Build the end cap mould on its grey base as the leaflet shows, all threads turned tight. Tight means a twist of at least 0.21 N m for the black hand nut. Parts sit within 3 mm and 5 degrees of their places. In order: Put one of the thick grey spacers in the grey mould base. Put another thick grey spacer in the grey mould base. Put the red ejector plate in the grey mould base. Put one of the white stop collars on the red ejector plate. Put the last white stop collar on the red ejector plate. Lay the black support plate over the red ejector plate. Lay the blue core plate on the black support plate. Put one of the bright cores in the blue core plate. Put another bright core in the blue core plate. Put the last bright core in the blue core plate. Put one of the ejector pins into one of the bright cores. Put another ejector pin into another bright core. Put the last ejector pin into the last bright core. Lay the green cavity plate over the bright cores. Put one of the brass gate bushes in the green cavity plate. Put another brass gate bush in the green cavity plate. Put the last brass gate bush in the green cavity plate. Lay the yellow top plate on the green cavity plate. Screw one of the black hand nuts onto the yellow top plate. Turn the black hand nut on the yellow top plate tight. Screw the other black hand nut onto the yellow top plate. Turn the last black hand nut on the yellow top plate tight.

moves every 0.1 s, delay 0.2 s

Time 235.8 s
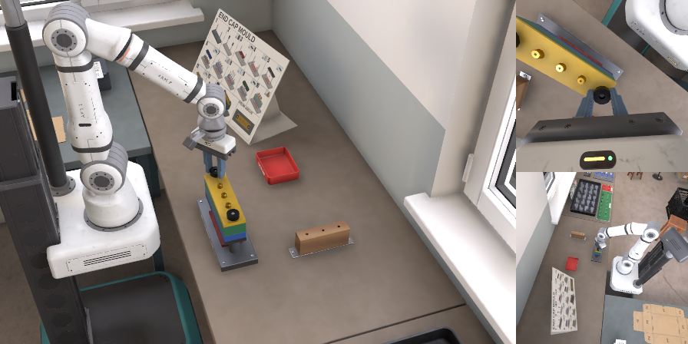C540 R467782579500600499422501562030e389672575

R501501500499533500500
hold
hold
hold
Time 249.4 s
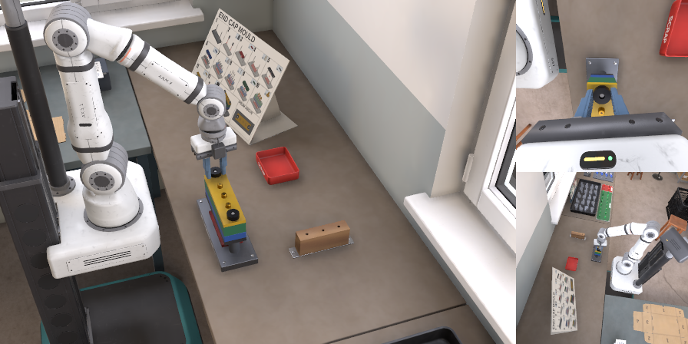C540 R467783579501600499595500533032e390672575

R500500501500556500500
R501500501500556500500
R501500501500556500500
R501500501499556499500
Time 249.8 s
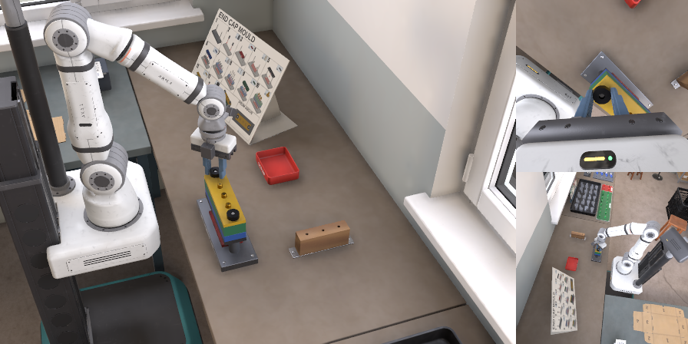C540 R467783579500600499588500453032e390672575

R501500500499556499500
R501500500500557500500
R501500500500557500500
R501500500499556499500
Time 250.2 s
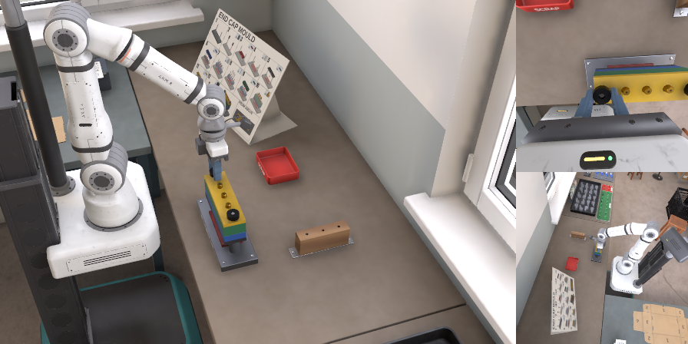C540 R466783579500600499526499403032e390672575

R501500500499556499500
R501500500500556500500
R501500500500556500500
R501500500499556500500
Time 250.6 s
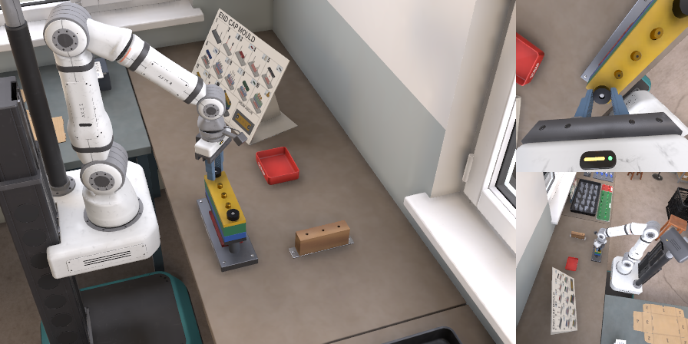C540 R466783579501600499446500416032e390672575

R501500499499556500500
R501500499500556500500
R500500499500556499500
R500500499499557499500
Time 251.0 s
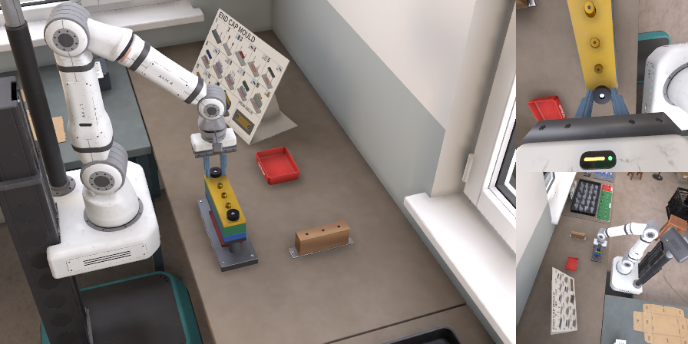C540 R467783580500600499402500482032e390672575

R500500499499557500500
R500500499500556500500
R500500500500556500500
R500500500500544500500
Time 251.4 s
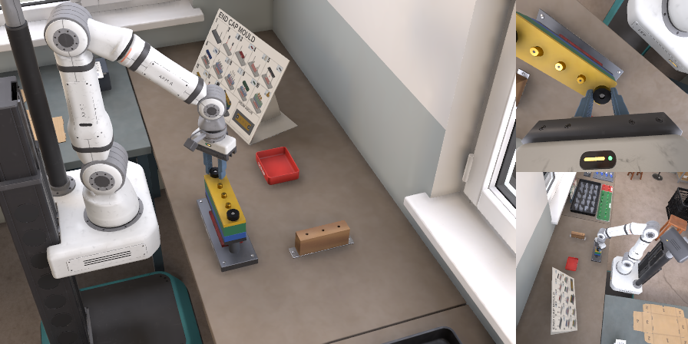C540 R467783579500600499420501560032e390672575

R500500500499522500500
hold
hold
hold
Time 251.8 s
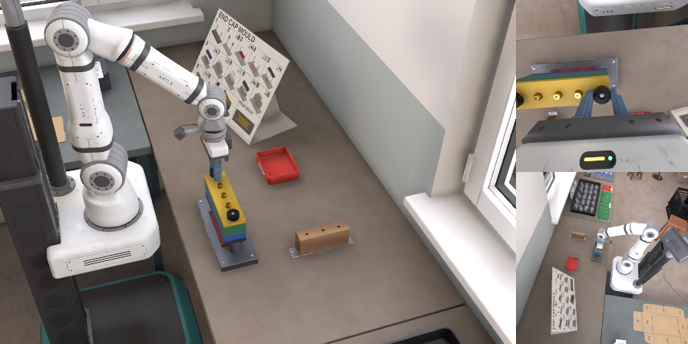C540 R467783579500600499468501595032e390672575

R500500500500500500510
hold
hold
hold
R500499500500488500500
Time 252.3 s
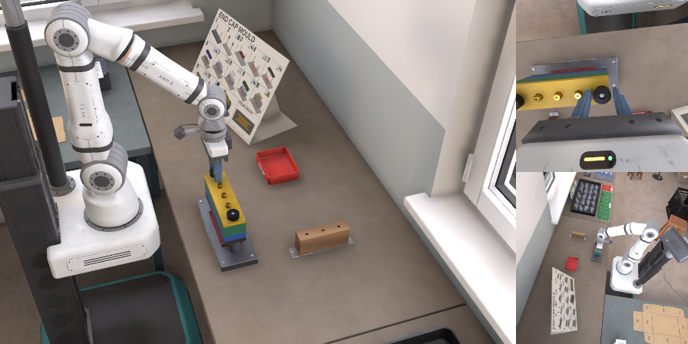C540 R467783579500600499469501595042e390672575

R500499500500466500500
R500500500500450500500
R500500500500445500500
R500500500500445500500
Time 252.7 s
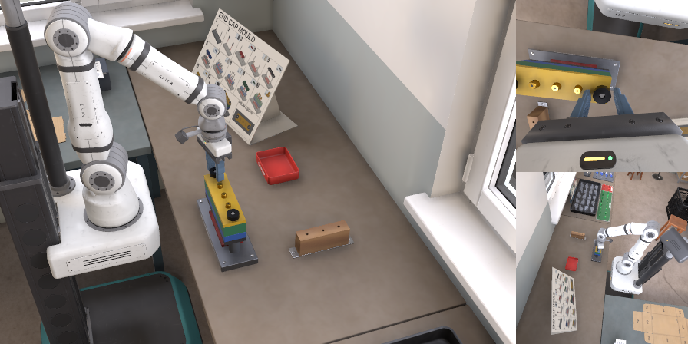C540 R467783579500600499440501580042e390672575

R500500500500445500500
R500500500500445500500
R500500500500444500500
R500500500500444501500
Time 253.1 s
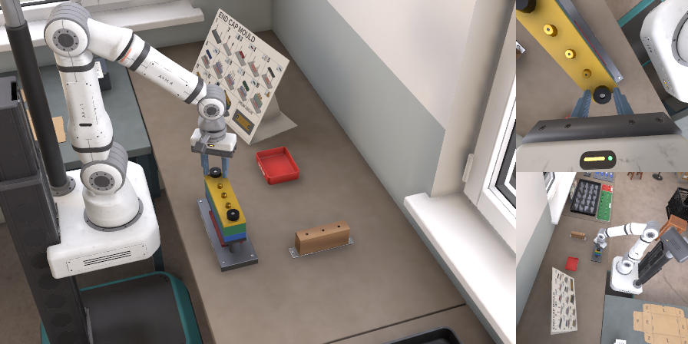C540 R467783579501600499401501512042e390672575

R500500500500445501500
R500500500500445500500
R499499499500445500500
R500499499500444501500
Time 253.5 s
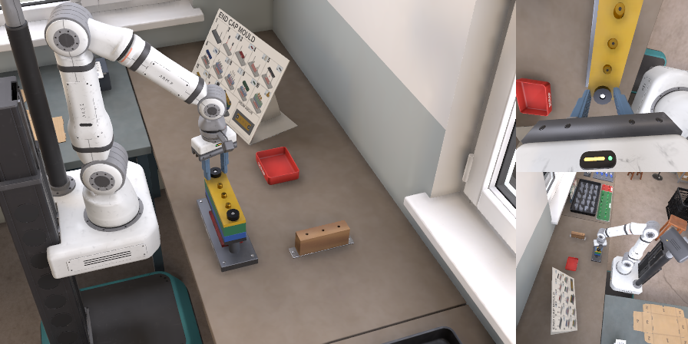C540 R467783579500600499423500436042e390672575

R501500500500444501500
R500500500500445500500
R499500500500445500500
R500500500500445500500
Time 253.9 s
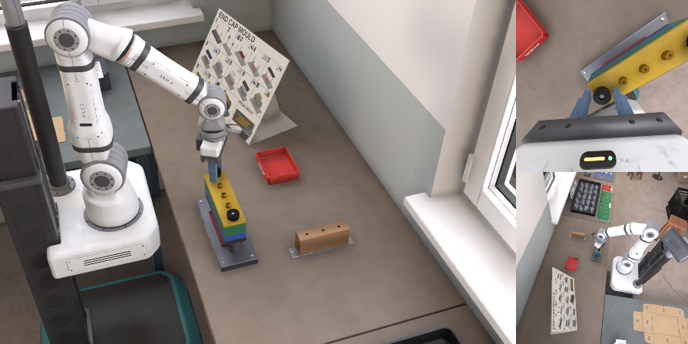C540 R467783579500600499494499400042e390672575

R501500500500444501500
R500500500500444501500
R500500500500445500500
R500500500500445500500
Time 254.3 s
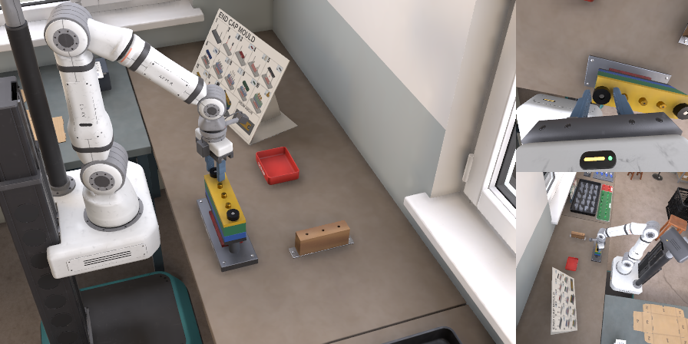C540 R467783579500600499568499427042e390672575

R500500500500444500500
R500500500500444500500
R500500500500445500500
R500499500500445501500
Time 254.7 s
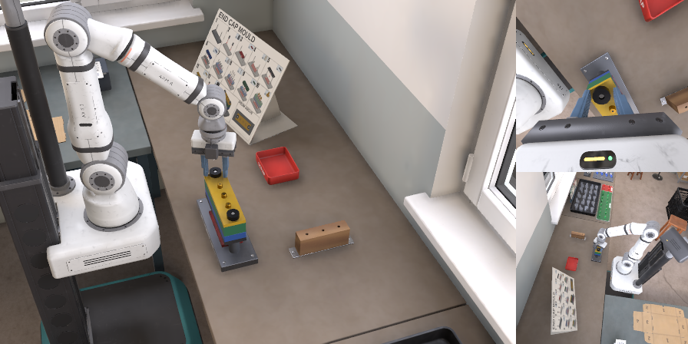C540 R467783579501600499600499499042e390672575

R500500500500445501500
R500500500500444500500
R499500500500444500500
R500499500500455500500
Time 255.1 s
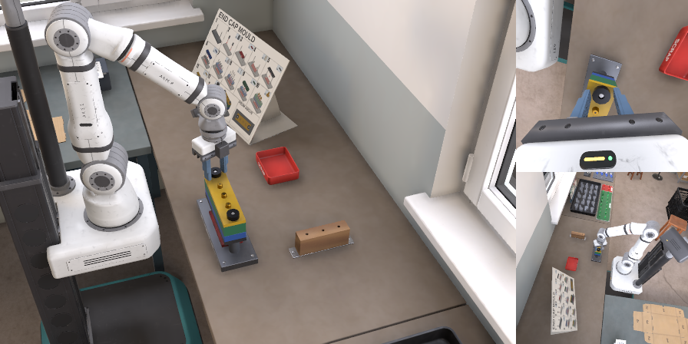C540 R467783579500600499570501572042e390672575

R500500500500473500500
R500500500500488500500
R500500500500496500500
hold
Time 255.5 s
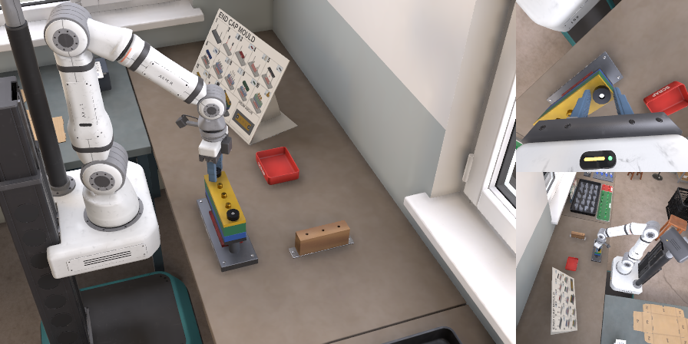C540 R467783579501600499522501598042e390672575

hold
R500500500500500500460
R500500500500500500460
R500500500500500500460
hold
R500500500500500500468
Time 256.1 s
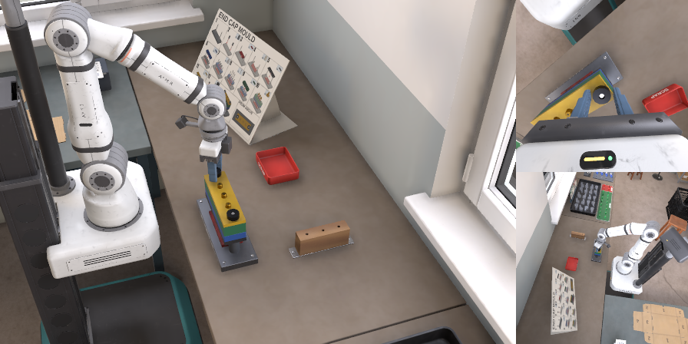C540 R467783579501600499520501598037e390672575

hold
R500500500500512500500
R500500500500534500500
R500500500500550500500
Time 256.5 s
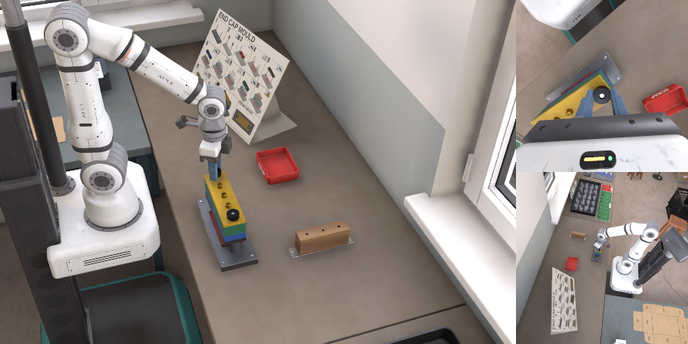C540 R467783579501600499522501598030e390672575

R500500500500556500500
R500500500500556499500
R500500500500556499500
R500500501500556499500
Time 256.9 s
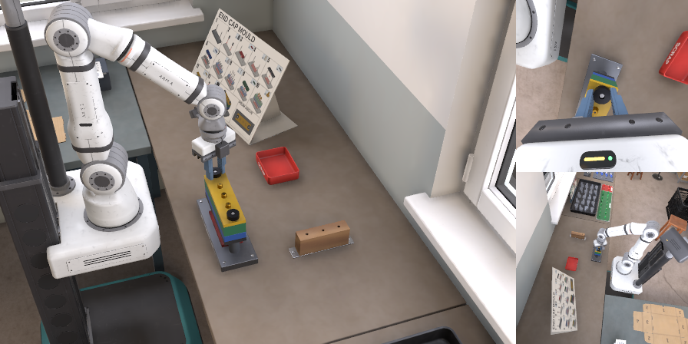C540 R467783579500600499580501560030e390672575

R500500501500557499500
R500500501500557499500
R500500501500556499500
R501500501500556499500
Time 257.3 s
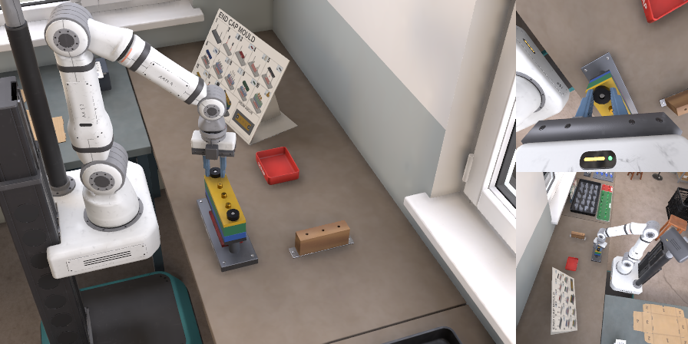C540 R467783579500600499598500481030e390672575

R501500500499556499500
R501500500499556499500
R501500500499556499500
R501500500499556499500
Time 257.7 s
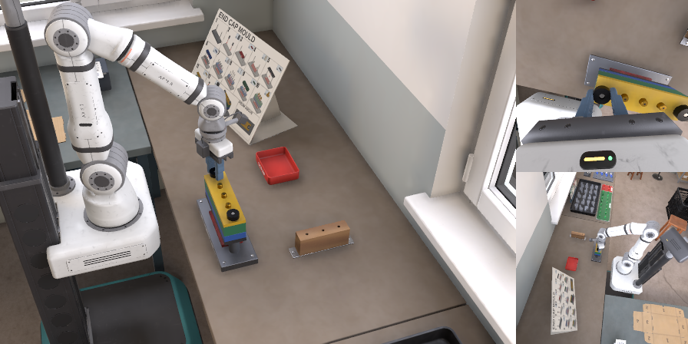C540 R466783579500600500554500416030e390672575

R501500500499556499500
R501500500499557499500
R501500500499557500500
R501500500499556500500
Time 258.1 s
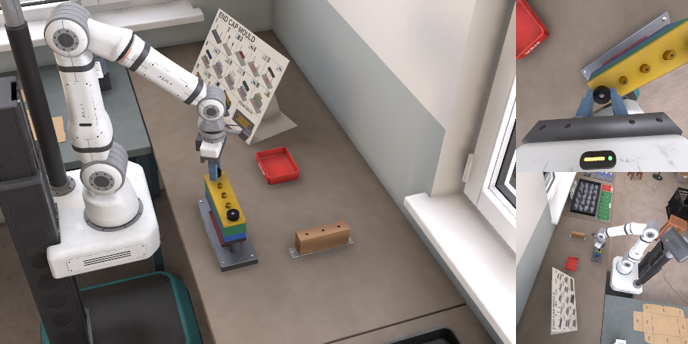C540 R466783579500600500475500403030e390672575

R501500500499556500500
R501500500499556500500
R501500499499556500500
R501500499499556500500
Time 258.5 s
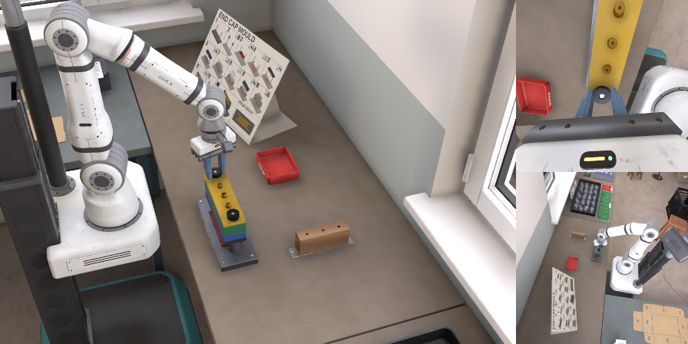C540 R467783579501600500412501453030e390672575

R500500499499556500500
R500500499499556500500
R500500499499557500500
R500500499499557500500
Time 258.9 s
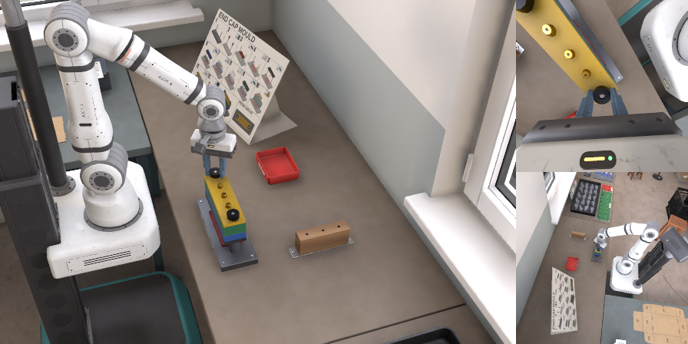C540 R467783579501600500405501532030e390672575

R500500500499556500500
R500500500499544500500
R500500500500522501500
hold
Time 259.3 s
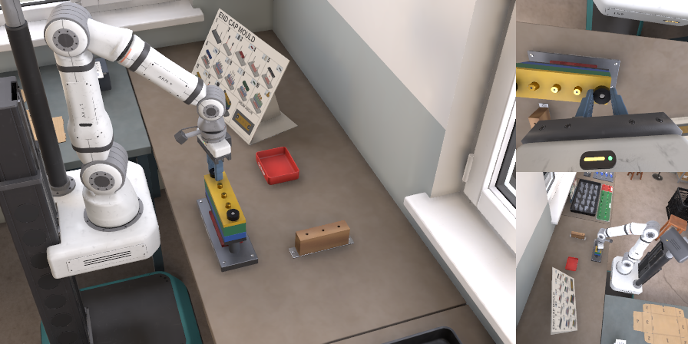C540 R467783579501600500458501591030e390672575

hold
R500500500500500500511
hold
hold
hold
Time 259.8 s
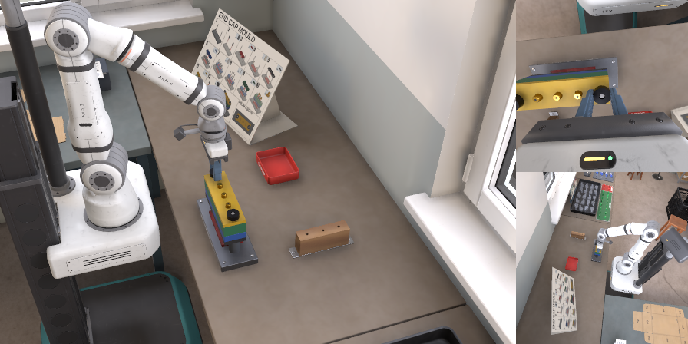C540 R467783579501600500468501595030e390672575

R500499500500496500500
R500499500500477500500
R500500500500457500500
R500500500500447500500
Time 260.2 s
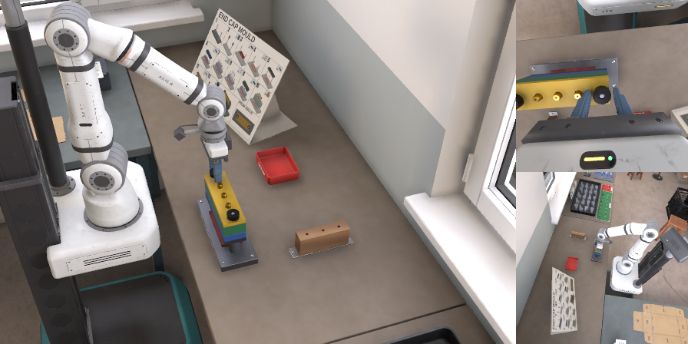C540 R467783579501600500466501594041e390672575

R500500500500445501500
R500500500500445500500
R500500500500445500500
R499500500500444500500
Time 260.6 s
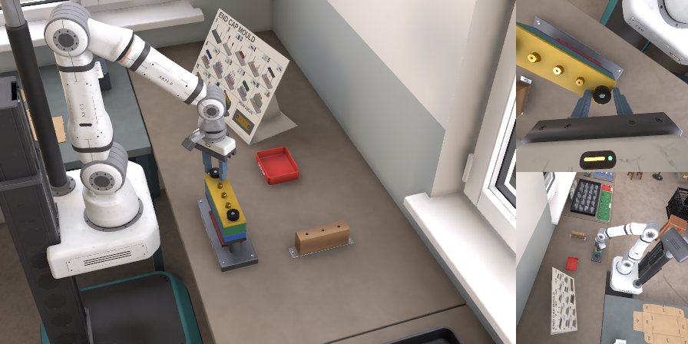C540 R467783579500600499414501550041e390672575

R500500500500444500500
R500500500500445500500
R500499500500445500500
R500500500500444501500
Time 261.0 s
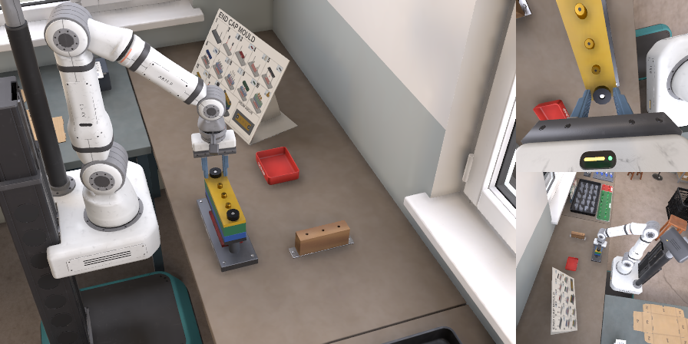C540 R467783579501600499404501472041e390672575

R500500500500444501500
R500500500500445500500
R500499500500445500500
R500500500500444500500
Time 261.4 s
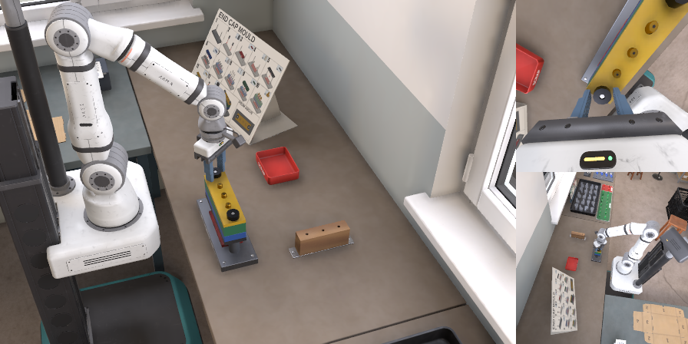C540 R467783579500600499455499411041e391672575

R500500500500444500500
R500500499500445500500
R500500499500445500500
R500500500500445501500
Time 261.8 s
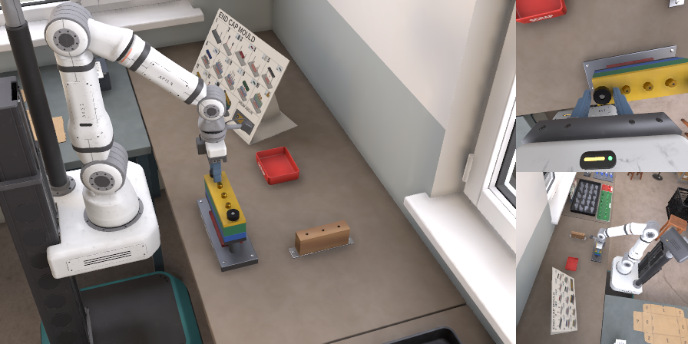C540 R467783579501600499534499406041e390672575

R500500500500444500500
R500500500500444500500
R500500500500445500500
R500499500500445500500
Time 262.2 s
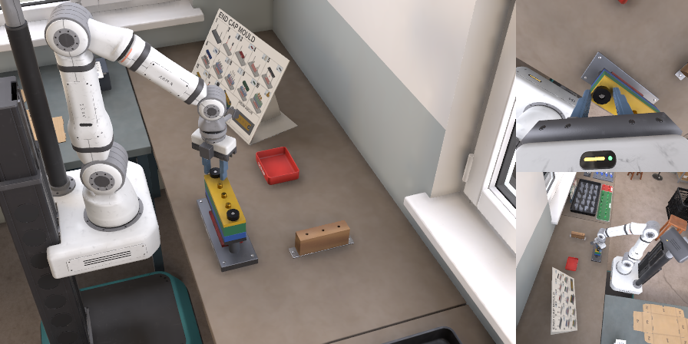C540 R467783579500600499592499460041e390672575

R500499500500445500500
R500500500500444500500
R500500500500444500500
R500500500500445500500
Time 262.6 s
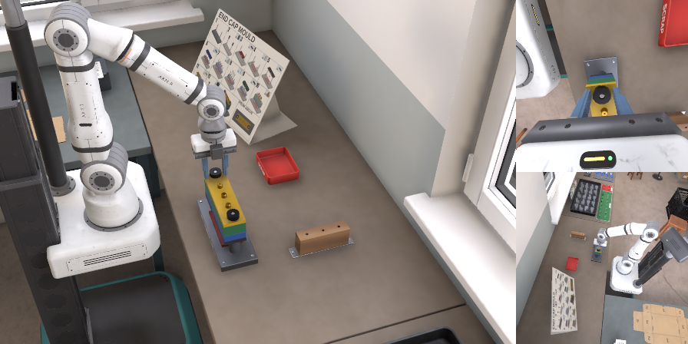C540 R467783579501600499592500538041e390672575

R500500500500448500500
R500500500500463500500
R500500500500481500500
R500500500500493500500
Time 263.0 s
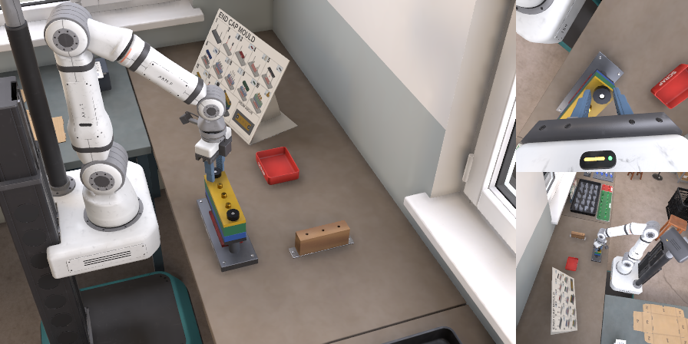C540 R467783579501600499537500593041e390672575

hold
hold
R500499500500500500460
hold
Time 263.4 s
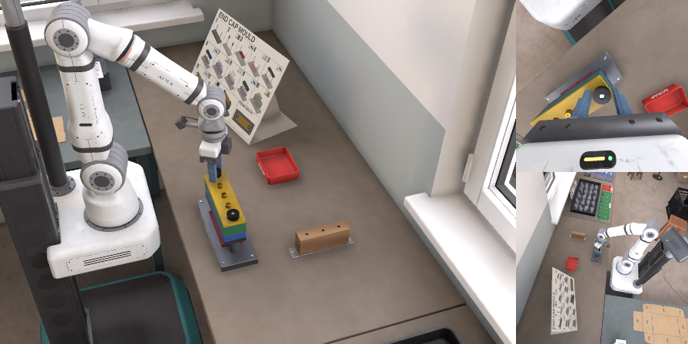C540 R467783579501600499520501598041e390672575

hold
hold
hold
hold
R500500500500504500500
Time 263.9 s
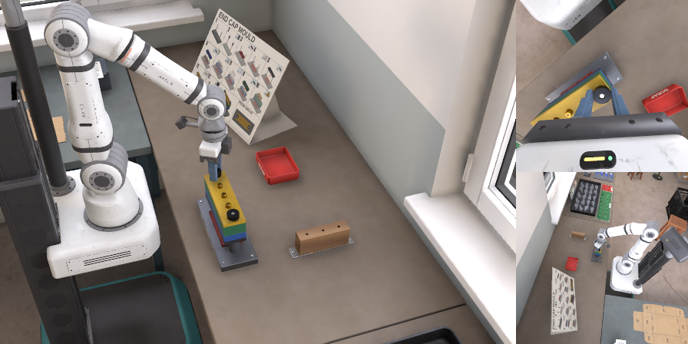C540 R467783579501600499520501598032e390672575

R500500500500522500500
R500500500500542500500
R500500500500552500500
R500500500500553500500
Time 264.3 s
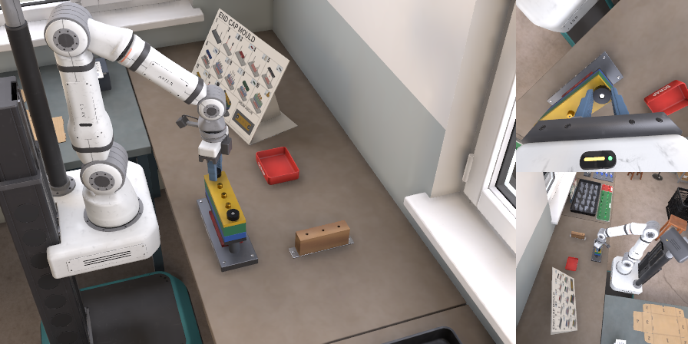C540 R467783579501600499532501595032e390672575

R500500500500553500500
R500500500500554500500
R500500500500554500500
R500500501500554500500
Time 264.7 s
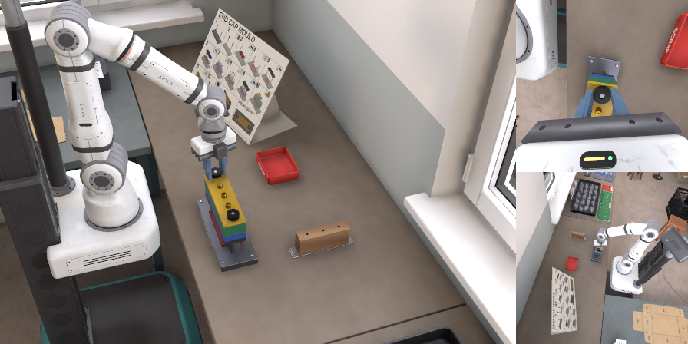C540 R467783579500600499589500546032e390672575

R500500501499554500500
R500500501499554500500
R501500501500554499500
R501500500500554499500
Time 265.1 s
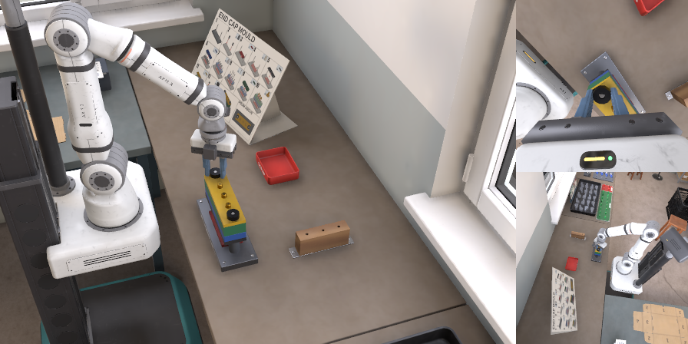C540 R467783579500600499595500469032e390672575

R501500500500554499500
R501500500500554499500
R501500500500554499500
R501500500499554499500
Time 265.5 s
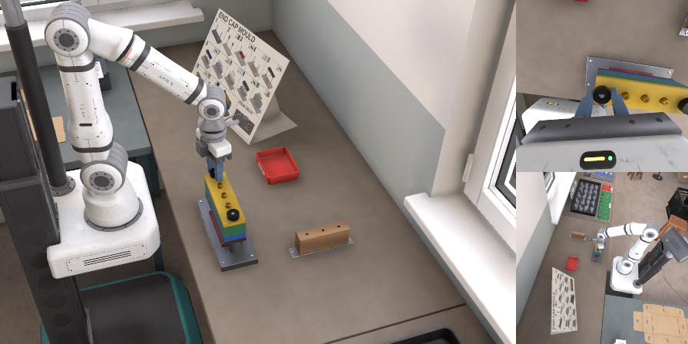C540 R467783579500600499545499411032e390672575

R501500500499554500500
R501500500500554500500
R501500500500553499500
R501500500499553499500
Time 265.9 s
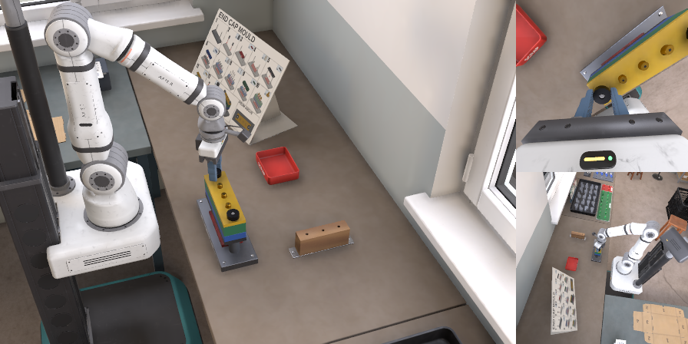C540 R467783579500600499468499405032e391672575

R501500500499554500500
R501500500500551500500
R500500500500536499500
R500500500500519499500
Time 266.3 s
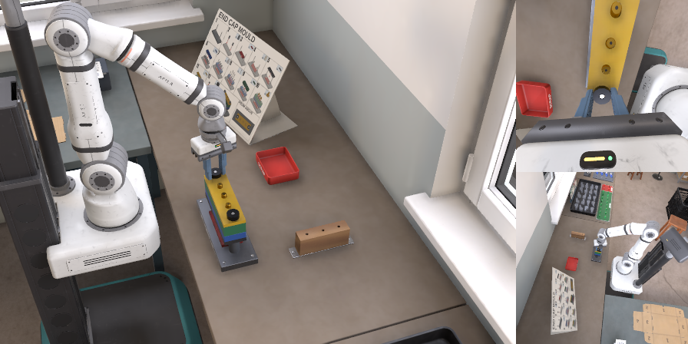C540 R467783579500600499410500456031e391672575

R500500500500508500500
hold
hold
R500500500500514500500
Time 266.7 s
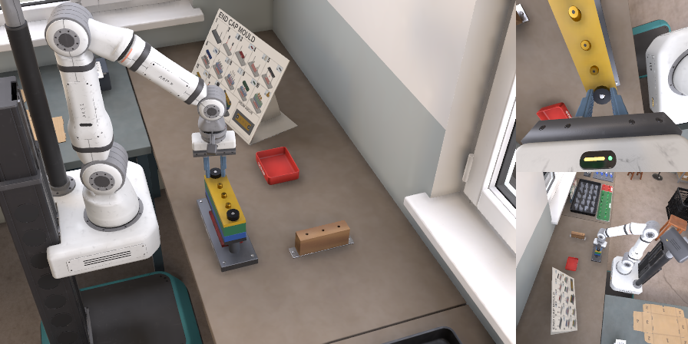C540 R467783579500600499401500489030e391672575

R500500500500524500500
R500500500500519500500
R500500500500509500500
hold
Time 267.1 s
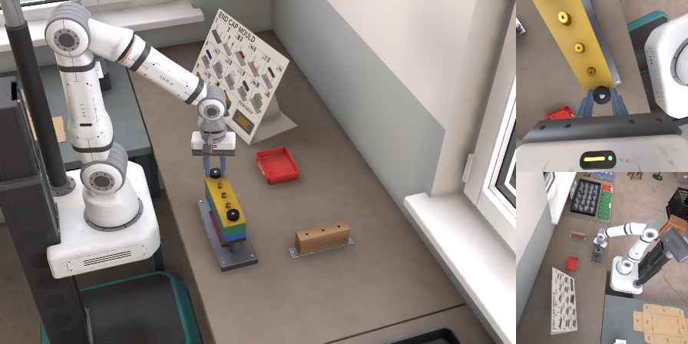C540 R467783579500600499400500505030e391672575

hold
R500500500500503500515
hold
hold
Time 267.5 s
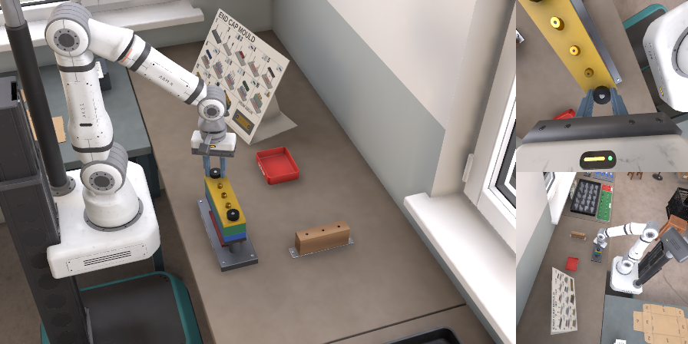C540 R467783579500600499401500510030e391672575

hold
hold
hold
R500499500
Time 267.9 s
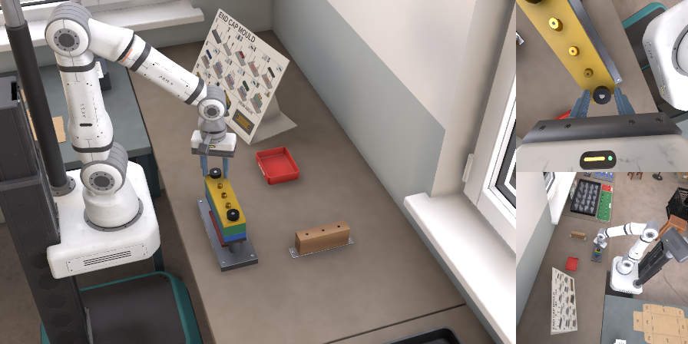C540 R467783579500600499401500512045e391672575

R500492500
R500483500500500500535
R500473500
R500465500
R500460500
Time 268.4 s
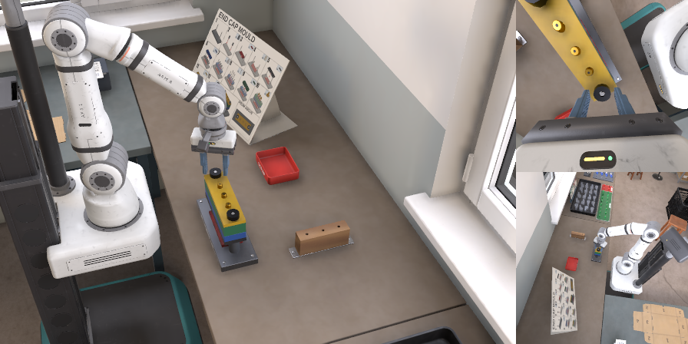C540 R467780579500600499401500513045e388672575

R500461500
R500469500
R500479500
R501489500
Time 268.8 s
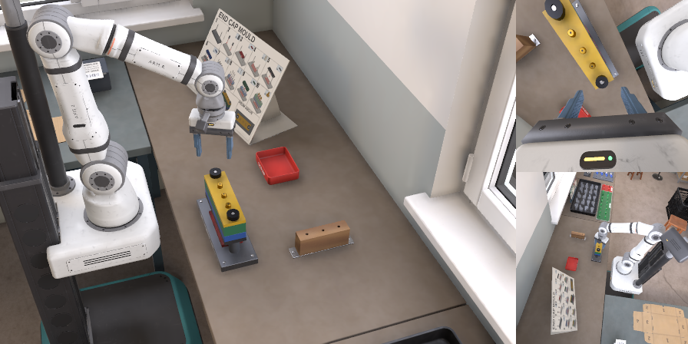C540 R467764579500600499401500513075e380673574

hold
hold
hold
hold
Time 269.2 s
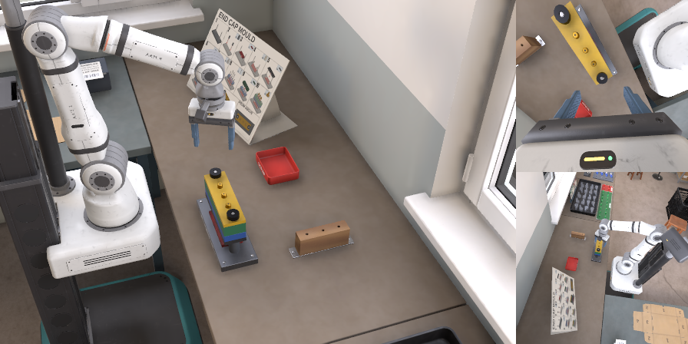C540 R467758579500600499401500513080e378673574

hold
hold
hold
hold
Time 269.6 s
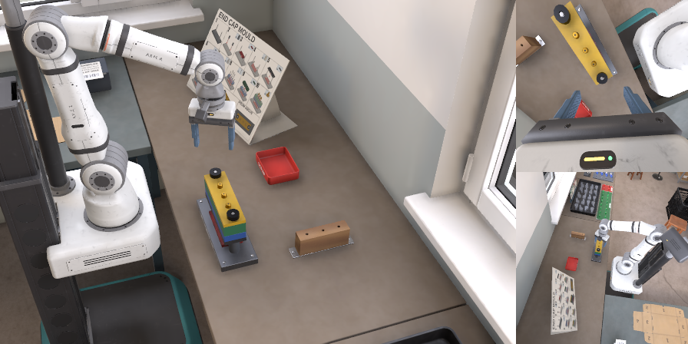C540 R467759579500600499401500513080e378673574

hold
hold
hold
hold
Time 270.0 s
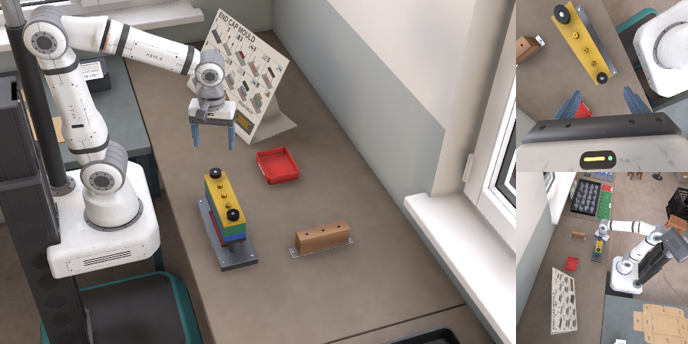C540 R467759579500600499401500513080e378673574

done
